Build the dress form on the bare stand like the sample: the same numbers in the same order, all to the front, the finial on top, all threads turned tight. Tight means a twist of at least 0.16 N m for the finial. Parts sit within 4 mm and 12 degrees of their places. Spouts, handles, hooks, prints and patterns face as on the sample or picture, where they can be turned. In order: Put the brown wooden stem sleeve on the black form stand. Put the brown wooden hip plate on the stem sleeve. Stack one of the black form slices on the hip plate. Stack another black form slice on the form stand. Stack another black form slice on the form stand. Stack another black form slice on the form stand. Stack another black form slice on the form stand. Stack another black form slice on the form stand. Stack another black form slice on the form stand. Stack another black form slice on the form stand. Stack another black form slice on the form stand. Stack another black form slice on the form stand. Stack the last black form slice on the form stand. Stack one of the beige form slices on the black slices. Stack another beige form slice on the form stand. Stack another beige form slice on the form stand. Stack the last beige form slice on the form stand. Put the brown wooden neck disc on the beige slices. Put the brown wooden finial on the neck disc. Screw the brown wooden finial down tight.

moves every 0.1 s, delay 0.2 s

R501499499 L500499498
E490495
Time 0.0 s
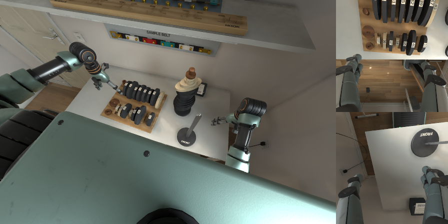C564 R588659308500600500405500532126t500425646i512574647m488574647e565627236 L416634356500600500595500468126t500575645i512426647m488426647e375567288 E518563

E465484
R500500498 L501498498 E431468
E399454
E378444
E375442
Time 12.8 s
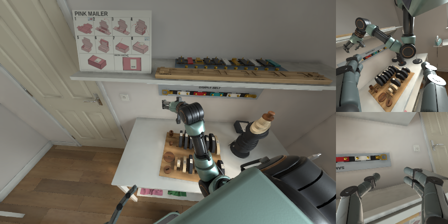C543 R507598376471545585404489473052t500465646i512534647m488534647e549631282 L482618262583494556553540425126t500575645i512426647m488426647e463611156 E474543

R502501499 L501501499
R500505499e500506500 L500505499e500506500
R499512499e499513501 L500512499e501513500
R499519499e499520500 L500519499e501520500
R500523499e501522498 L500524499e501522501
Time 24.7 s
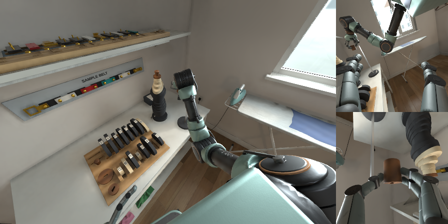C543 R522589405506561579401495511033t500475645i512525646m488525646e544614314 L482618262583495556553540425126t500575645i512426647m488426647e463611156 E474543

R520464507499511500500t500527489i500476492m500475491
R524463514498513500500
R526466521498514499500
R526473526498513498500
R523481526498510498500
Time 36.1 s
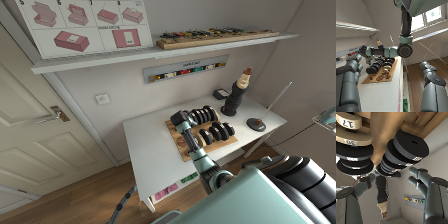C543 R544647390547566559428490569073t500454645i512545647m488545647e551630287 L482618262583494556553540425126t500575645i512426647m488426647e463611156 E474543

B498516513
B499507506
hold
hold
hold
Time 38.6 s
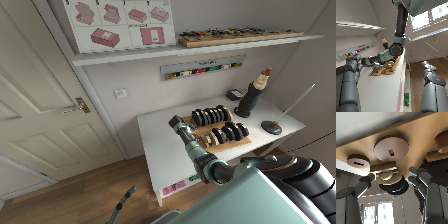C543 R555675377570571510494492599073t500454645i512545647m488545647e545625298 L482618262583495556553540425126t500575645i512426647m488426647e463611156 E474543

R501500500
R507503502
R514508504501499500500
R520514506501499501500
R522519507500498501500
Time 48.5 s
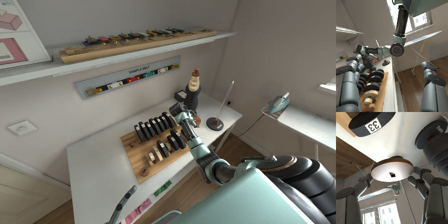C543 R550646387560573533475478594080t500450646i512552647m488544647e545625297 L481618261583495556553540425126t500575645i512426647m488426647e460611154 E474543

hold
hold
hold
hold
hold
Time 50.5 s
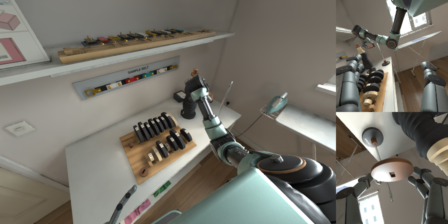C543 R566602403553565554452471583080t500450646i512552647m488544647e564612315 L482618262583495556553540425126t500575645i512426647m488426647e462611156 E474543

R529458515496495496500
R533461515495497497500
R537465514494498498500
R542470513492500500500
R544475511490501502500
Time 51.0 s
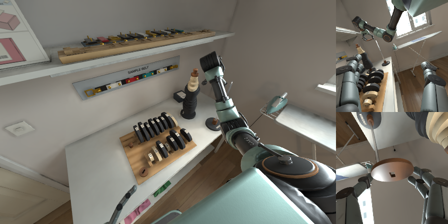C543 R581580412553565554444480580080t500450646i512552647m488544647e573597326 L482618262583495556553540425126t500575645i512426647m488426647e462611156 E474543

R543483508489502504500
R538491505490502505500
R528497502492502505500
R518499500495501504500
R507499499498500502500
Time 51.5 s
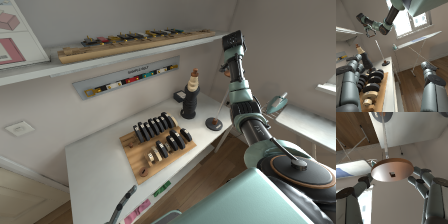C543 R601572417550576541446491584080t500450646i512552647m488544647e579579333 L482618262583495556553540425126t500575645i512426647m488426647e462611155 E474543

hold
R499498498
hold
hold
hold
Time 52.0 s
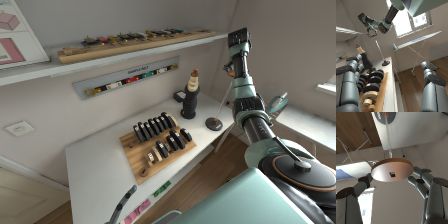C543 R606572417548580537447493584080t500450646i512552647m488544647e580575334 L482618262583495556553540425126t500575645i512426647m488426647e462611155 E474543

R499498498
hold
hold
R499498498
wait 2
R500508498
R501518499
R501522500
R501518500500499500500
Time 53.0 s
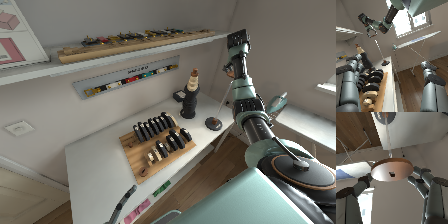C543 R606575417548580537447493584080t500450646i512552647m488544647e581576333 L482618262583495556553540425126t500575645i512426647m488426647e462611156 E474543

R500510499
hold
hold
hold
R500500499
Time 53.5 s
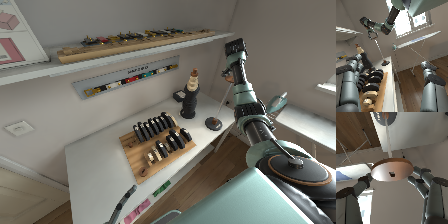C543 R606582417547580537446493584080t500450646i512552647m488544647e583580331 L482618262583495556553540425126t500575645i512426647m488426647e462611155 E474543

R500502499
R500506499501500499500
R500509498
R499510498500500500500
R499509498
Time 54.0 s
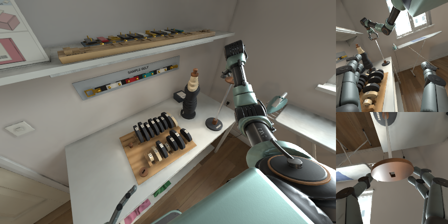C543 R606584418548579538446493584080t500450646i512552647m488544647e584581330 L482618262583495556553540425126t500575645i512426647m488426647e462611155 E474543

R499507499
R499506499
R499506498
R499506498
hold
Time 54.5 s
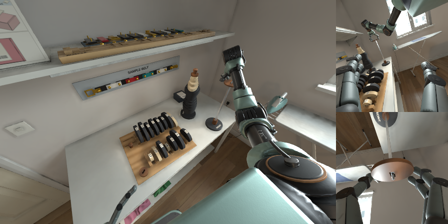C543 R606589418548580537446493584080t500450646i512552647m488544647e585583328 L482618262583495556553540425126t500575645i512426647m488426647e462611155 E474543

hold
hold
R499494498t500508499i500488500m500499499
R499487498
R499482498
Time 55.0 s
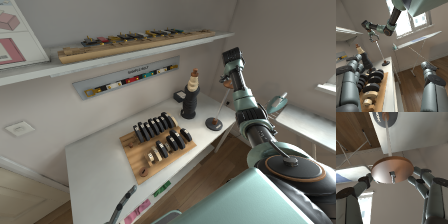C543 R606590418548579538446493584080t500451646i512552647m488544647e586584328 L482618262583495556553540425126t500575645i512426647m488426647e462611156 E474543

R499482498
R499483498
R500485498
R500491498
hold
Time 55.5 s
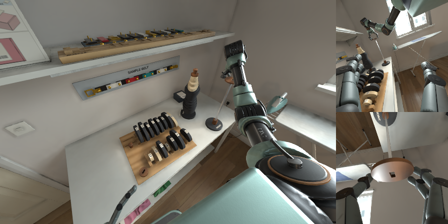C543 R606582418548580537446493584080t500451645i512552647m488543646e584581330 L482618262583495556553540425126t500575645i512426647m488426647e462611156 E474543

R500498499
hold
hold
R500499498500499501500
R500501498500499502500
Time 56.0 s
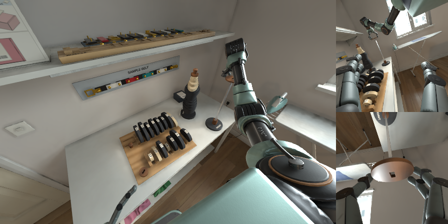C543 R607581418548580537446493584080t500451645i512552647m488543646e583580331 L482618262583495556553540425126t500575645i512426647m488426647e462611155 E474543

R500506498
R500511498
R499512499
R499509499
R499507499
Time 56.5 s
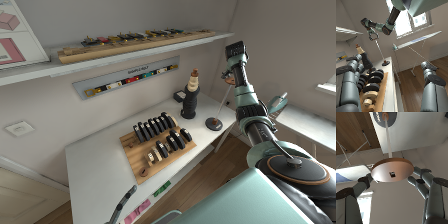C543 R607585418546580538445492583080t500451645i512552647m488543646e585581330 L482618262583495556553540425126t500575645i512426647m488426647e462611156 E474543

R500506498
R500506498
R500505498
R499503498
R499500498
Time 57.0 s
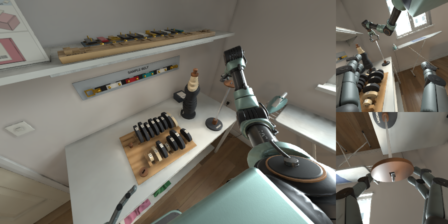C543 R607590418546580538445492583080t500451645i512552647m488543646e586583328 L482618262583495556553540425126t500575645i512426647m488426647e462611156 E474543

hold
hold
hold
R499508498
R499520498
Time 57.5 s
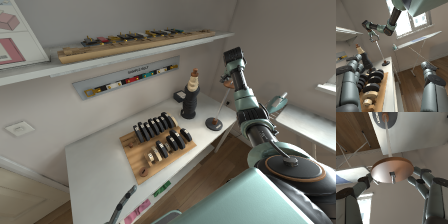C543 R607590418546580538446492583080t500451645i512552647m488543646e586584328 L482618262583495556553540425126t500575645i512426647m488426647e462611155 E474543

R499533498
R499539499
R499544498
R499546498
R499546498
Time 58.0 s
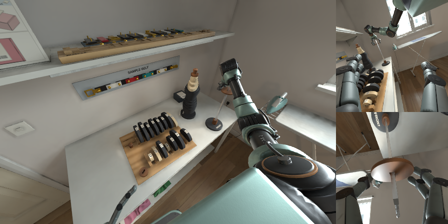C543 R607606418546580538446492584080t500451645i512552647m488543646e588589324 L482618262583495556553540425126t500575645i512426647m488426647e462611155 E474543

R499546498
R499546499
R499546499
R499547498
R500546498501499500500
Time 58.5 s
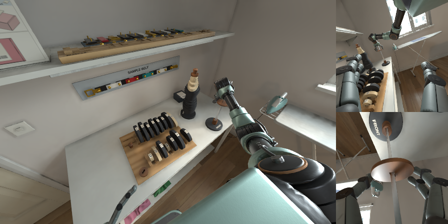C543 R607631418546580537446492584080t500451645i512552647m488543646e588597319 L482618262583495556553540425126t500575645i512426647m488426647e462611156 E474543

R500545498
R499544499
R499546499
R499544499
R500536499
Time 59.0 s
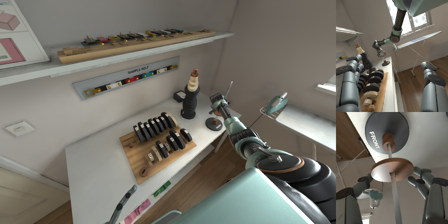C543 R607657418546580538445492583080t500451645i512552647m488543646e583604316 L482618262583495556553540425126t500575645i512426647m488426647e462611156 E474543

R499528499
R499519498
R499512498
hold
R499500499
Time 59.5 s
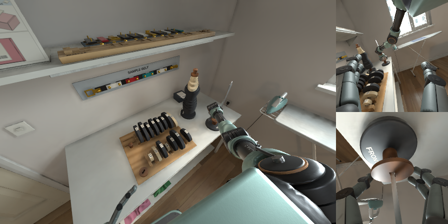C543 R607673418546580538445492583080t500451645i512552647m488543646e576605319 L482618262583495556553540425126t500575645i512426647m488426647e462611156 E474543

hold
hold
hold
hold
hold
R500498499
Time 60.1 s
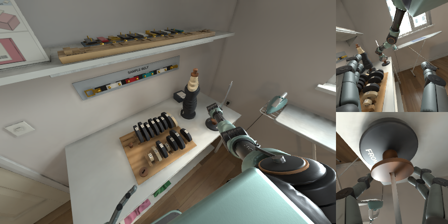C543 R607674418546580538445492583080t500451645i512552647m488543646e575605319 L482618262583495556553540425126t500575645i512426647m488426647e462611156 E474543

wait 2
R500497499t500504500i500495500
Rt500501500i500500501
Rt500499500i500502500m500502500
Rt500497500i500503500m500503500
Rt500496500i500503500m500505500
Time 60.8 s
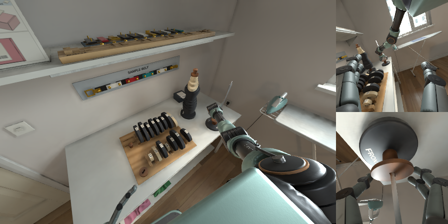C543 R607674418546580538445492583081t500450645i512553647m488543646e575604320 L482618262583495556553540425126t500575645i512426647m488426647e462611156 E474543

R499498499t500492500i500507500m500512500
R497496497t500493500i500506500m500513500
R494493494i500502500
R491488491i500498500m500505500
R488483488i500498500
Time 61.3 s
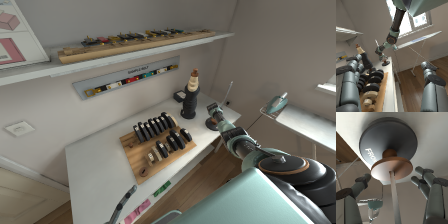C543 R606674418546580538445492583097t500443645i512560647m488553646e575605319 L482618262583495556553540425126t500575645i512426647m488426647e462611156 E474543

R484479485
R481476483
R480474482
R479474482
R482478484
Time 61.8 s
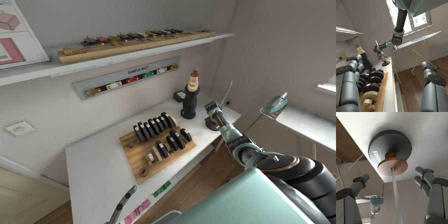C543 R599665412546580539445491583100t500441645i512558647m488558646e581610311 L482618262583495556553540425126t500575645i512426647m488426647e462611156 E474543

R487483488
R494491494
hold
R500499499
hold
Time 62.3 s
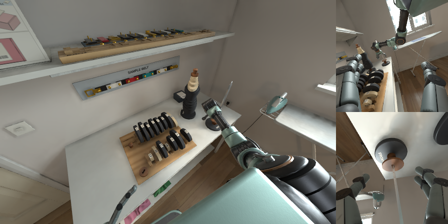C543 R591656406546580539445491583100t500441645i512558647m488558646e585612306 L482618262583495556553540425126t500575645i512426647m488426647e462611156 E474543

R498498499500501500500t500504500i500496500m500495500
R490497497500503503500t500512500i500489500m500488500
R480496495501505506500i500489500m500488500
R469495492501509508500t500509500i500489500m500488500
R461494490502512510500t500505500i500488500m500488500
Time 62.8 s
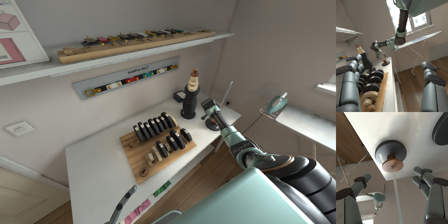C543 R589655405544582537448490585087t500447645i512552647m488551646e584613306 L482618262583495556553540425126t500575645i512426647m488426647e462611156 E474543

R457493490502513512500t500504500i500488500m500488500
R455493489502513513500t500505500i500488500m500488500
R456492489502514513500t500507500i500488500m500488500
R456492489501514512500t500509500i500488500m500488500
R458492490501514512500t500512500i500488500m500490500
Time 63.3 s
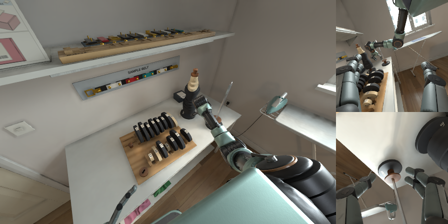C543 R567653400534588531471478593062t500456645i512536647m488534646e574616308 L482618262583495556553540425126t500575645i512426647m488426647e462611156 E474543

R458492491502514512500t500512500i500494500m500495500
R457492491502515512500t500512500i500495500m500496500
R458492491501515512500t500501500
R459492491501515512500t500503499i500494499m500495499
R460492492501514512500t500501500i500499500m500499500
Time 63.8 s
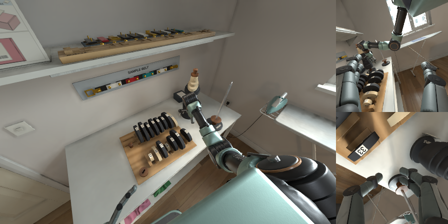C543 R544650396522594526502473596034t500472645i512524647m488523646e561617309 L482618262583495556553540425126t500575645i512426647m488426647e462611156 E474543

R459492493501515512500t500506499i500498499m500498499
R459493494501515511500t500502500i500502500m500502500
R460494494500515511500i500500499m500500501
R460494494500515512500t500503500i500498500m500498500
R461496495500515511500t500500501i500500501m500501500
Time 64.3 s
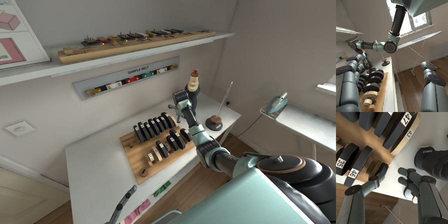C543 R522646392509597524533475591029t500475645i512521646m488521646e548617310 L482618262583495556553540425126t500575645i512426647m488426647e462611156 E474543

R461497497501515511500t500504499i500498500m500498499
R461498498501515511500t500500501i500502500m500502500
R461498498501515511500i500502500
R461500499500515511500t500499501
R462503500500515511500
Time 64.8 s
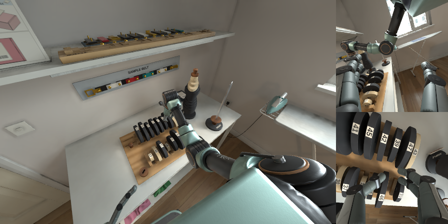C543 R501645391495597524562484577027t500477645i512521646m488521646e536616309 L482618262583495556553540425126t500575645i512426647m488426647e463611156 E474543

R464505501501514511500
R467506501501513510500
R475506500501510508500
R482504500501507506500
R491502500
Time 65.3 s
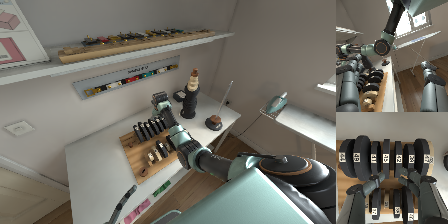C543 R483647391485595526580496560029t500476646i512522647m488522646e527613308 L482618262583495556553540425126t500575645i512426647m488426647e463611156 E474543

hold
R501499500500500501500
hold
hold
hold
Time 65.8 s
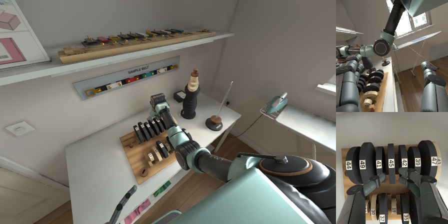C543 R478648392481594528583500555029t500476646i512522647m488522646e525613307 L482618262583495556553540425126t500575645i512426647m488426647e463611156 E474543

hold
R501500499
R502500499
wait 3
R500509497
R500520496501500500500
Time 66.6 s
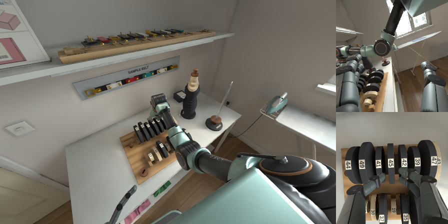C543 R478648392481594528583500555029t500476646i512522647m488522646e525613307 L482618262583495556553540425126t500575645i512426647m488426647e463611156 E474543

R500530496
R500532497
R500528497
R501520498
R501509499
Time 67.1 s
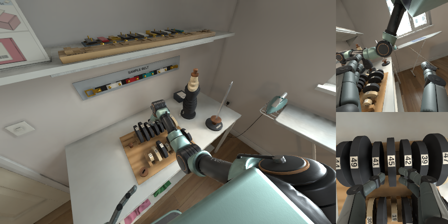C543 R478660391481594529583500555029t500476646i512522647m488522646e526616304 L482618262583495556553540425126t500575645i512426647m488426647e463611156 E474543

R501502500
hold
hold
R500500499t500505500i500496500m500497501
Rt500506499i500495500m500496500
R500500499t500506500
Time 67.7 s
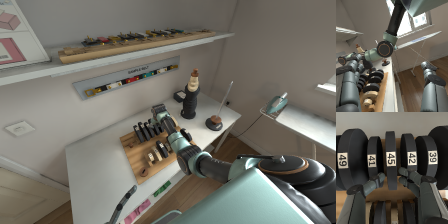C543 R478665391481594529583500555029t500476646i512522647m488522646e526616304 L482618262583495556553540425126t500575645i512426647m488426647e463611156 E474543

Rt500506500i500495500m500495500
Rt500501500i500499500m500495500
Rt500501500m500499500
Rt500512495i500491497m500492497
R500498499t500523489i500483493m500485493
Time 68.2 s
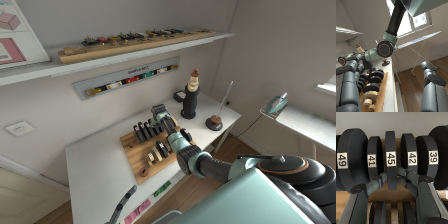C543 R478666391481594529583500555019t500482646i512518647m488518647e526616304 L482618262583495556553540425126t500575645i512426647m488426647e463611156 E474543

R500489499t500530484i500477490m500479490
R500476499t500528485
R500462499t500528485i500477490m500479491
R500452499
R500446499
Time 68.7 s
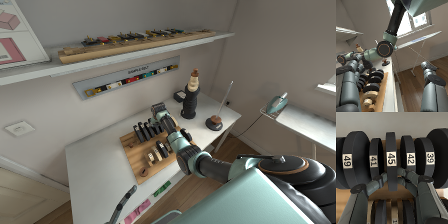C543 R478661391481594529583500555016t500484645i512517646m488517646e526616304 L482618262583495556553540425126t500575645i512426647m488426647e463611155 E474543

R501445500500499500500
R500451504504497503500
R499457507508494506500
R500466508511491508500
R500471509513489509500
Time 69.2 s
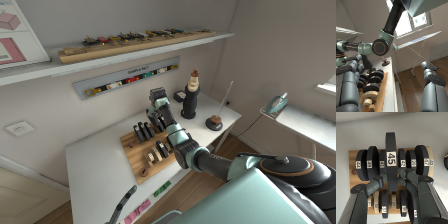C543 R478638391480594529583500556016t500484645i512517646m488517646e524612308 L482618262583494556553540425126t500575645i512426647m488426647e463611156 E474543

R500475508513489509500
R500475507514489508500
R500474505515489508500
R500474502515489507500
R501474500515489506500
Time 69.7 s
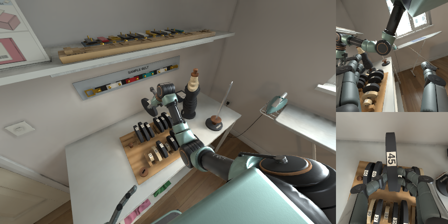C543 R477621396461581543572498569016t500484645i512517646m488517646e530614309 L482618262583495556553540425126t500575645i512426647m488426647e463611156 E474543

R501474499515489506500
R502474497515489506500
R502474495516489505500
R502474493516489505500
R502474492516490504500
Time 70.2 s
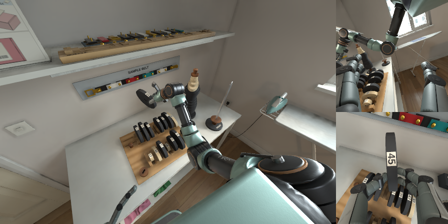C543 R476606397441561554556483581016t500484645i512517646m488517646e539617308 L482618262583495556553540425126t500575645i512426647m488426647e463611156 E474543

R502474490516490504500
R502475489516490504500
R502476487517490503500
R503476485517490502500
R503477484517490502500
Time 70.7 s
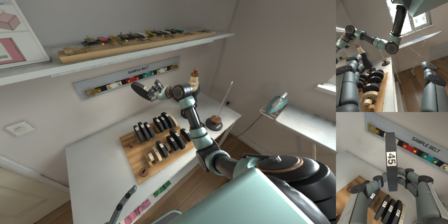C543 R477592393427540556542462582016t500484645i512517646m488517646e549620307 L482618262583495556553540425126t500575645i512426647m488426647e463611156 E474543

R503477483517490502500
R504479482516490502500
R504479481517491502500
R504481480517491502500
R505481479518491501500
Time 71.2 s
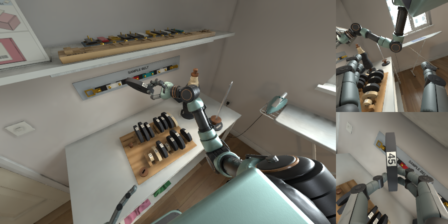C543 R478581386417522552531441575016t500484645i512517646m488517646e560620306 L482618262583495556553540425126t500575645i512426647m488426647e462611156 E474543

R506483480518492501500
R506484480518492501500
R507487481517493500500
R507489484516494499500
R506492488513495499500
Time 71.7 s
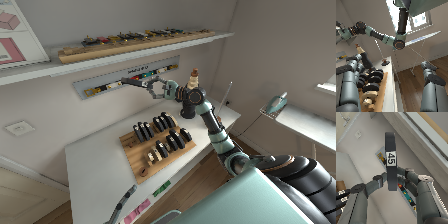C543 R480572376410506543522420556016t500484645i512517646m488517646e573619304 L482618262583495556553540425126t500575645i512426647m488426647e462611156 E474543

R504495492509497500500
R502498496505499500500
hold
hold
hold
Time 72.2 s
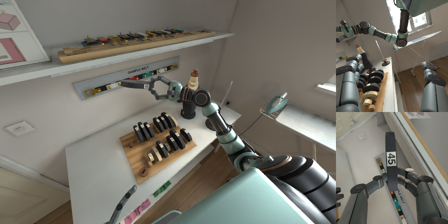C543 R483568370407498535517409539016t500484645i512517646m488517646e581617303 L482618262583495556553540425126t500575645i512426647m488426647e462611156 E474543

hold
R500498498
R499498498
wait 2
R500499498
hold
B500498499
B500491497
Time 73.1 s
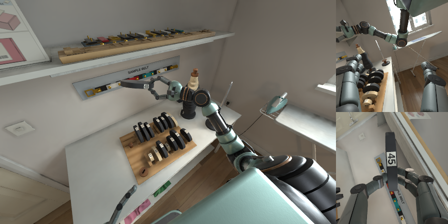C543 R483568370407498535517409538016t500484645i512517646m488517646e581617303 L482618262583495556553540425126t500575645i512426647m488426647e462611156 E474543

B501481495
B502470492
Rt500527486i500476489 B502462489
B501453486
B501446484
